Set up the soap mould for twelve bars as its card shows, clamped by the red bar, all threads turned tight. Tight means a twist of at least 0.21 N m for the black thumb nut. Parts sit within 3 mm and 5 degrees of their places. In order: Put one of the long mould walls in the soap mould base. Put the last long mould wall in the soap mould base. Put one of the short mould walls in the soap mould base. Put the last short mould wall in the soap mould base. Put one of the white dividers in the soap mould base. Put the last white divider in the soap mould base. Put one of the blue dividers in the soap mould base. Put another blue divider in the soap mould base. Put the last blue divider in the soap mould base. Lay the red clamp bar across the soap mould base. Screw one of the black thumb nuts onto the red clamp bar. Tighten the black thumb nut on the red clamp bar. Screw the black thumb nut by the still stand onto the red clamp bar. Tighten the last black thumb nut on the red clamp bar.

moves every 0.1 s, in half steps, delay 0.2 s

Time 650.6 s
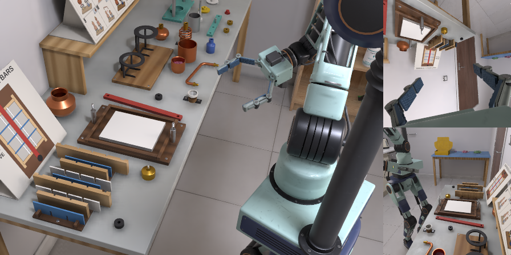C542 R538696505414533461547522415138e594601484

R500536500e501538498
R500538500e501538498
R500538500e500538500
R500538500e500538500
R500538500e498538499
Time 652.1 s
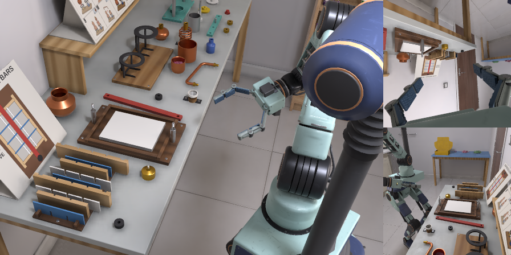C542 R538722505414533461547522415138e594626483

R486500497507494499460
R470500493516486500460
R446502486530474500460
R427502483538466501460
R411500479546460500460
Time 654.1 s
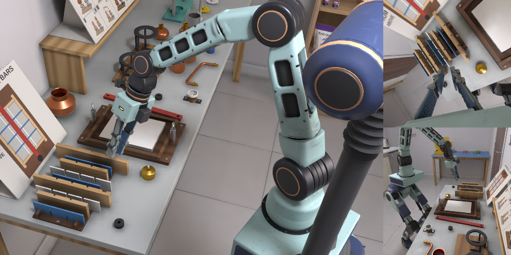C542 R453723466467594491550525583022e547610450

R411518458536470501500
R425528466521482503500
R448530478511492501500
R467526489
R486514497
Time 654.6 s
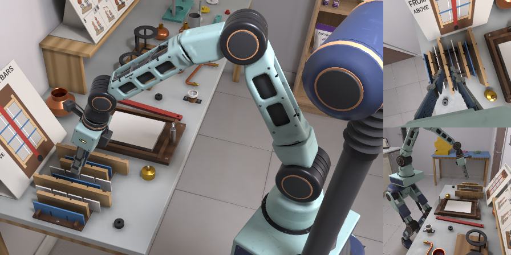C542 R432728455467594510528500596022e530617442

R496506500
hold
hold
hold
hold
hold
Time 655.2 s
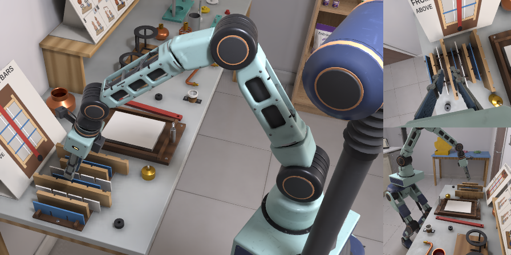C542 R430730454467594510528500596022e528618442

R498512504
R493528505
R489546508500498500500
R487558507
R490560506499500502500
R495552502
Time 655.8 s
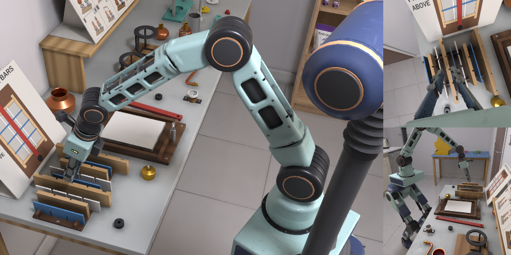C542 R428737456467594510528500596022e522622444

R500538500
R500530500
hold
R500504500
hold
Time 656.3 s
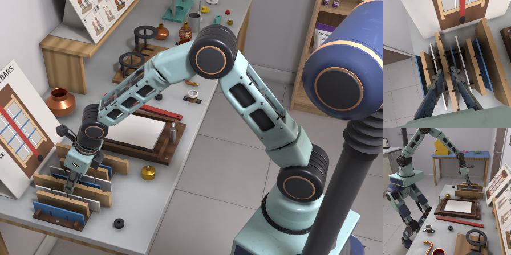C542 R427749456466594509528500596022e517626444

R500500500500500500477
hold
hold
hold
hold
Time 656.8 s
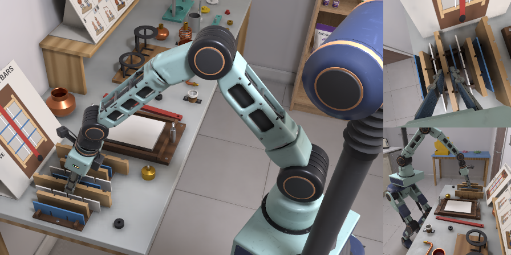C542 R427749456466594509528501596014e517626444

hold
hold
hold
R500486500
R500468500
R501448503
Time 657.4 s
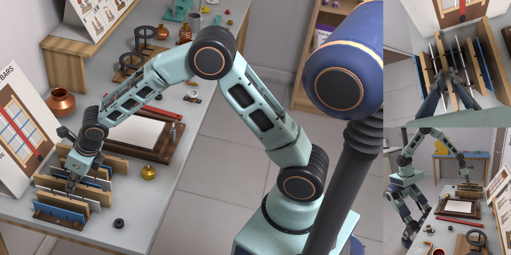C542 R427748456466594509528501596013e518626444

R504438509e534476509
R517438527
R531448551
R544462570
R549474581502500501500
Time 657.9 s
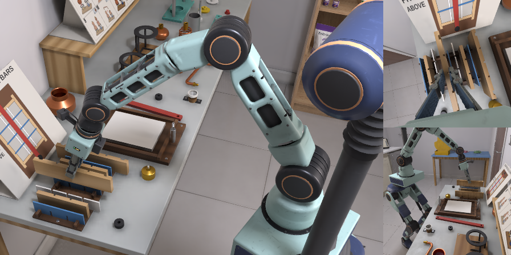C542 R431733462466593510528500596013e528619447

R551484585
R553492586500500500500
R553500586
R551508585499500502500
R549520581
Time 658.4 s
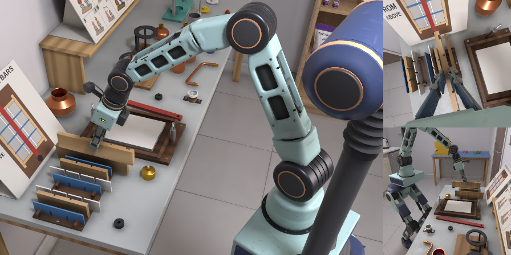C542 R445729485465593510528500596013e539616456

R550530580
R545534572
R538534560502502501500
R523534538
R511530517
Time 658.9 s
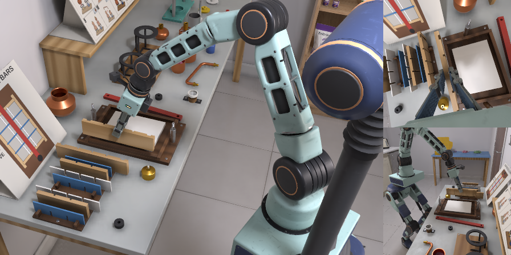C542 R457737506464593510528501596013e545619467

R504516505
hold
R500498500
hold
R500500500
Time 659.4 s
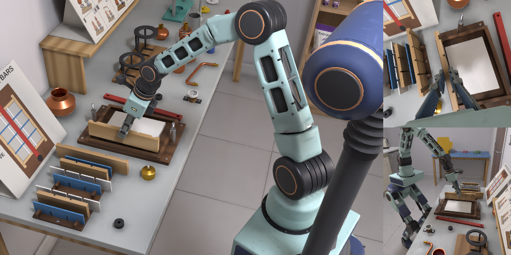C542 R458741508464593511528500596013e544621469

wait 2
R500502500
R499506502503498499500
R499510502
R499510502
R500510500
R500510500
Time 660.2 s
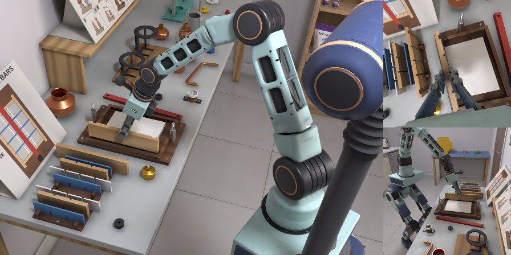C542 R458743508464593511527499596013e543622470

R503508499
R505504498
R504504500501500498500
R500506500499500497500
R500510500498500495500
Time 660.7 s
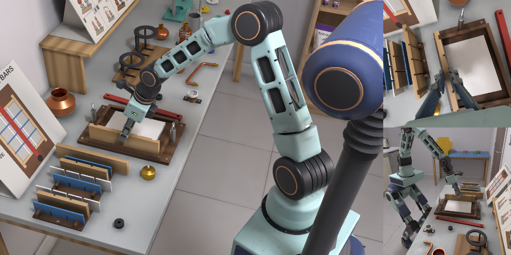C542 R459745508464593512527498596013e543622470

R500510500
R500510500
R500508500
hold
hold
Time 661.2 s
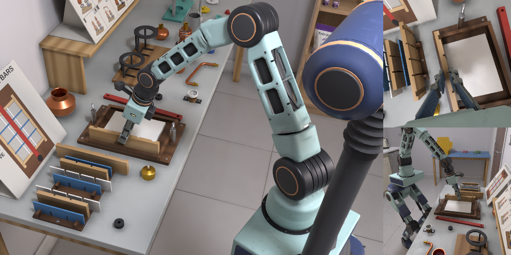C542 R458747508466594511527498596013e541623471

hold
hold
hold
R500500500
hold
hold
hold
R500500500500500500512
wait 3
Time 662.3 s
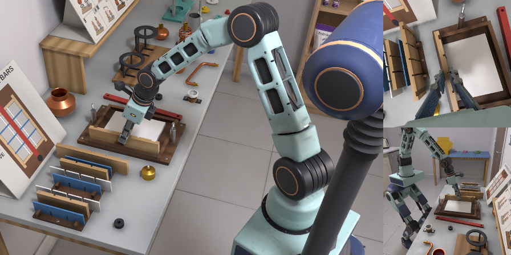C542 R458747508466594511528499596020e541623471

hold
hold
R500490500
R500478500
R495458497499500497500
R487448491498500495497
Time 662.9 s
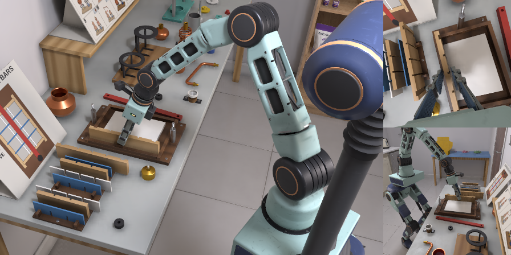C542 R458745508466594511527498596026e542622470

R468456471496500486500
R445476454492500477500
R430492444490500472500
R431502442491500470500
R437506448493500476500
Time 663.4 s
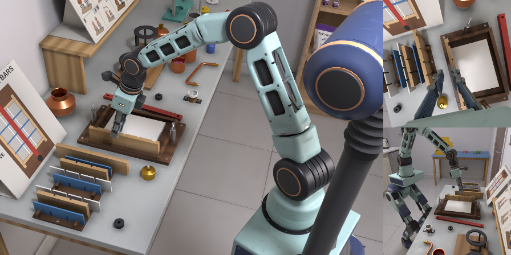C542 R450735501478597507527500596023e532625465

R449510456494500478500
R464510469494500485500
R477510480498500492500
R490506492
hold
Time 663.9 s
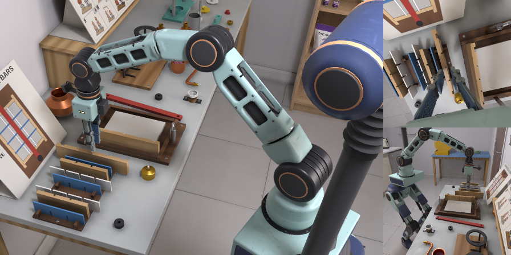C542 R436737489499600500527500596023e515638463

R500500500
hold
hold
hold
R500512500
R500524500
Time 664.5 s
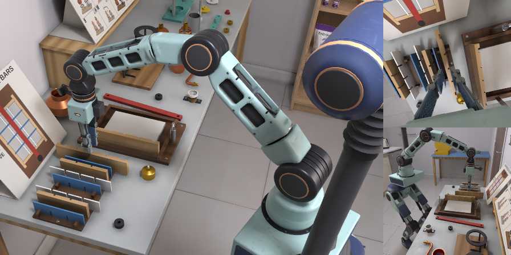C542 R435738488499600500527500596023e515638463

R499536502
R500540500
R500538500
R500528500
R500514500
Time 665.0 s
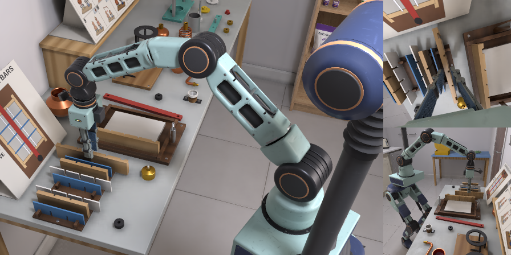C542 R435746489499600500527500596023e513642464

hold
hold
R500500500500500500477
hold
hold
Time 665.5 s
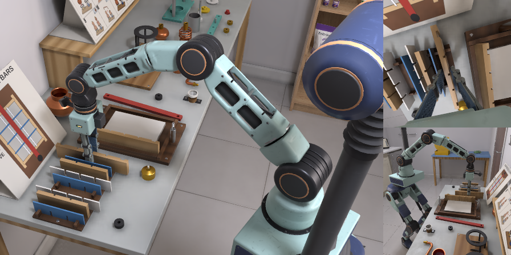C542 R435748489499600500527500596022e512642464

hold
hold
hold
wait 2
R500482500
R501464503500502500500
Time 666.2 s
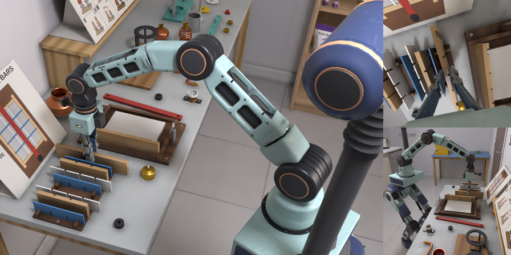C542 R435748489499600500528500596013e512642465

R504440509500512500500
R510428519500528500500
R516432529500546500500
R522446539500560500500
R524454543500566500500
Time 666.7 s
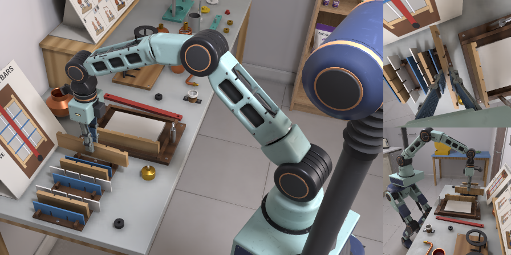C542 R437735491499600500542500591013e516636463

R526456544500568500500
R523460545500568500500
R523462545501568498500
R524464543501568498500
R524466543502568501500
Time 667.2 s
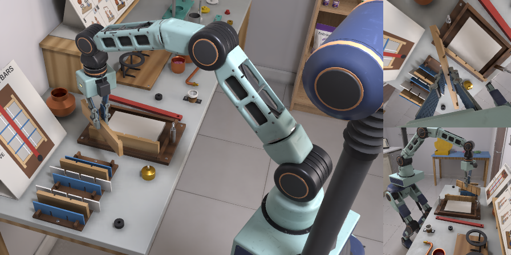C542 R443723503499600500587501549013e520633462

R526470544502568501500e511494508
R524470543501566498500
R523474545501566498500
R523478542502568501500
R526482544502568501500
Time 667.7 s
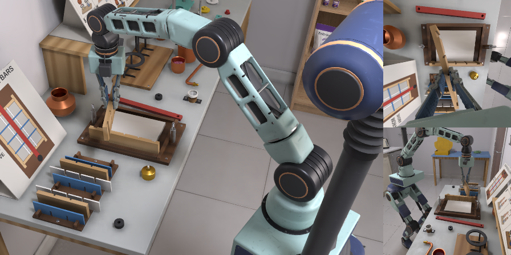C542 R450714515500600501599500487013e521632464

R526486544501566498500
R526496544501568498500
R524504543503568499500
R524510543502568501500
R524518543500568500500
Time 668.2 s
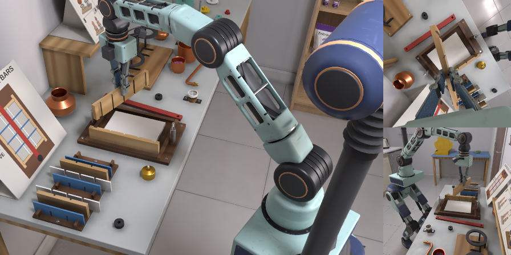C542 R457711527501600502571500429013e521635467

R526528544500568500500
R525536546503568499500
R524540543503566499500
R524544540502564501500
R523550538502558501500
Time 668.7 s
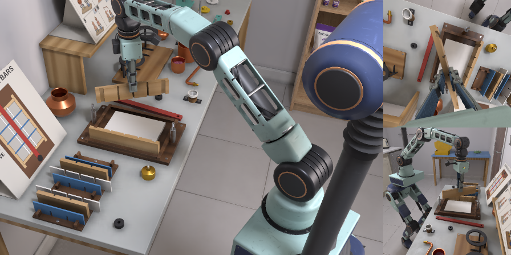C542 R464718539502600501514501401013e520641472

R518554530501546498500
R509550516501526498500
R503544506502510501500
R502536501
R501536498500500500500
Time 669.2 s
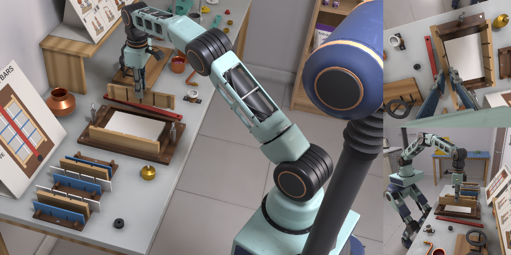C542 R468732546502600500473501404013e518647476

R499534497
R499528497
R500514500
hold
hold
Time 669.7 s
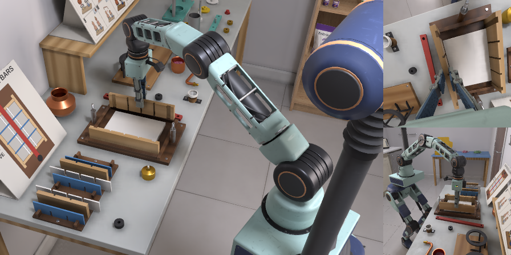C542 R468741546502600500473501404013e517649477

hold
R500500500
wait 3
R500502500
R498506499
R498510499
R499510497
R500510500
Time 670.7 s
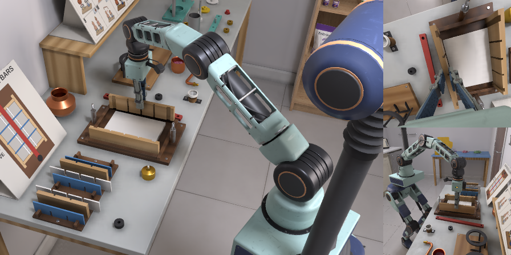C542 R468742546502600500473501404013e516650477

R497506501
R495506502
R497504501502500501500
R500506500501500503500
R503506499500500504500
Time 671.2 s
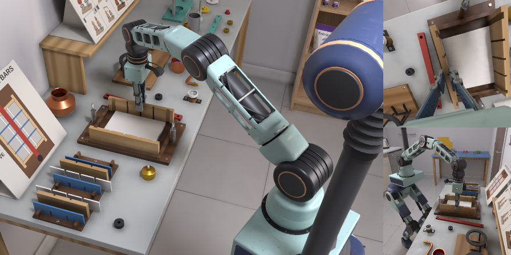C542 R468745546502600500473501404013e516651477

R503508499501500503500
R503510499
R501508498
hold
hold
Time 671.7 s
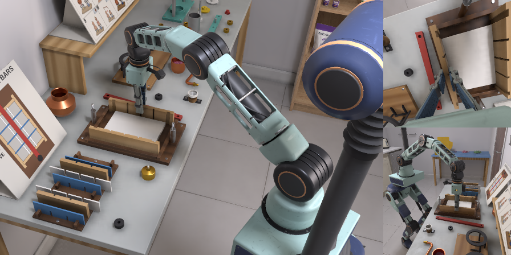C542 R468747546500600501473501404013e516650477

hold
hold
hold
R500500500
hold
hold
hold
R500500500500500500512
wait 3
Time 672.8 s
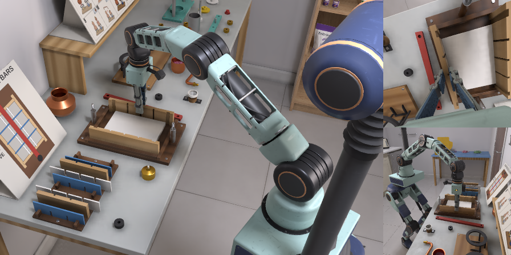C542 R468746546500600501473501404018e516650477

hold
hold
R500486500
R499470497500498500500
R492454482501484498500
R484448459500464496495
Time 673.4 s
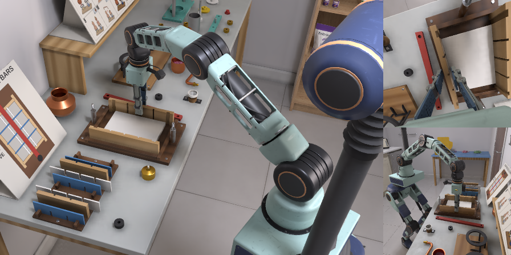C542 R468745546500600501473501404026e517648476

R469460431501440494500
R462480411501422489500
R457490399502414488500
R457490399503412490500
R457492399503410490500
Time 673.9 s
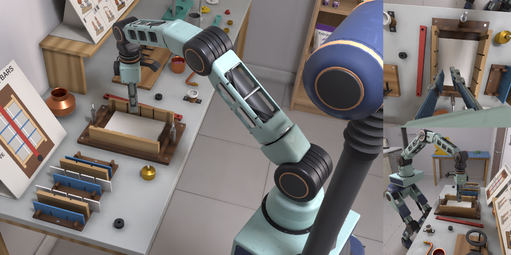C542 R461735529504600504523503403021e516639464

R457494399505412491500
R456496401507412492500
R456496401508412493500
R455500398509412496500
R457502399508412498500
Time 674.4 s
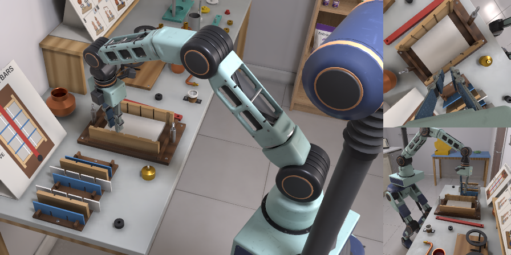C542 R449733502505599515588503452021e516630449

R458502402508412498500
R455504398509412500500
R455504398510412503500
R456506401509412505500e515484490
R454508400506412506500
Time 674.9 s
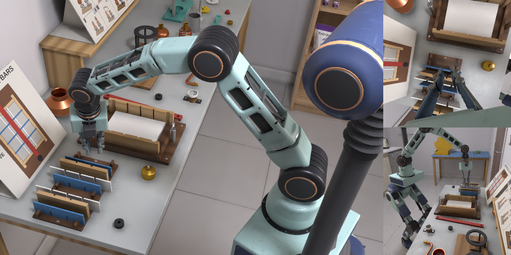C542 R437734474490597523594502533021e519624439

R457510404505416507500
R463508414505426507500
R469506428503438506500
R478508449503456504500
R487508470501472503500
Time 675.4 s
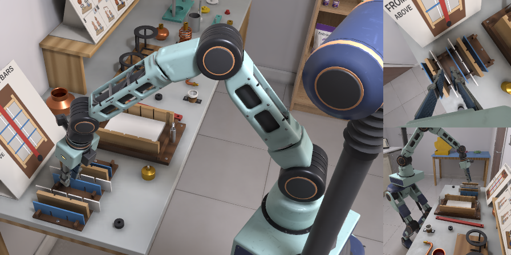C542 R426736449469594515545501589021e520622439

R494504485
hold
R500502500500500500500
hold
hold
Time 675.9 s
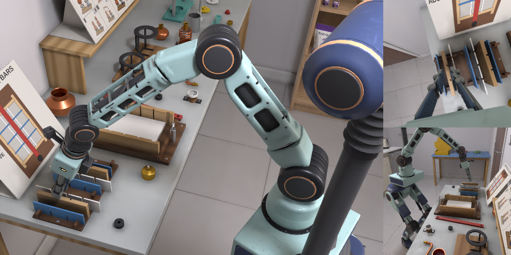C542 R423737443465593510528500596021e520623440

hold
R501512498
R501526498
R503538499
R502542501
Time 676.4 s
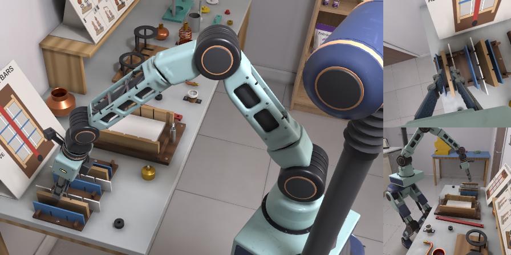C542 R423740443465593510528500596021e519624440

R500538500500498500500
R500528500
R500514500500500500500
hold
hold
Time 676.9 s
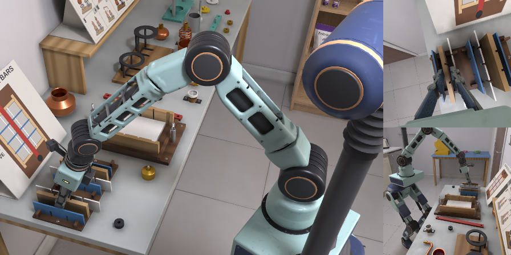C542 R423749443466593510527500596021e515627440

R500500500500500500479
hold
R500500500
hold
hold
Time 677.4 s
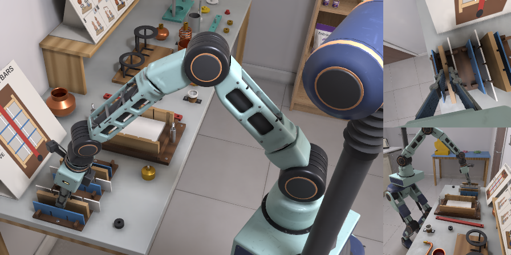C542 R423749443466593510528500596011e515627440

hold
hold
R499482502
R499464502
R502444505500502500500
R503434515500508500500
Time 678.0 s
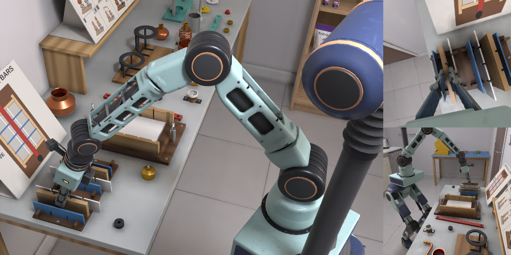C542 R423745443466593510528500596011e516626440

R507436545500522500500
R512450575500536500500
R514464595500546500500
R515470602500552500500
R517472607502554501500
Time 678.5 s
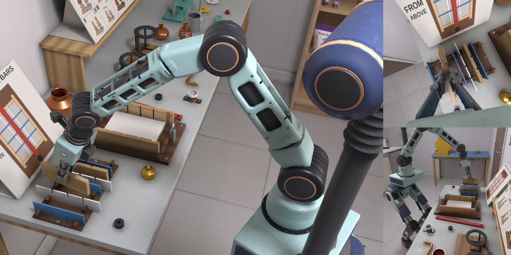C542 R426730458469593517550501586011e523621440

R518472605502552501500
R518474605503552499500
R518476605504554500500e486516517
R517480607504554502500e481522522
R517484607502552501500
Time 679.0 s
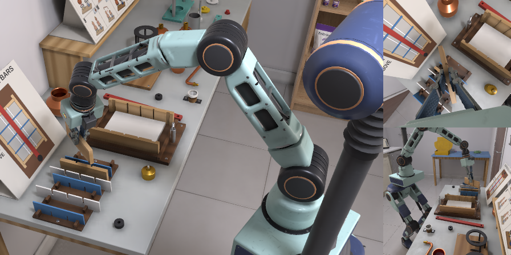C542 R431723487481593531586500551011e521623443

R518492605503554499500
R518500608503554499500
R518510608504552502500
R519518606504552502500
R515524593503546499500
